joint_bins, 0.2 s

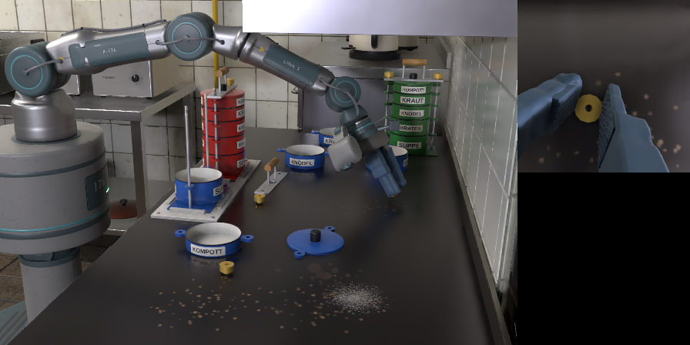R joints 2 72 44 -25 35 -138, 911 -94 29, 50 -26 -83, -46 -89 0, 23. Torso joints 19. Base. Camera 770 -1426 505, -12 94 -32, 99 13 0

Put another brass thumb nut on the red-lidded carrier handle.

128 117 144 123 123 136 0 128 128 128 128
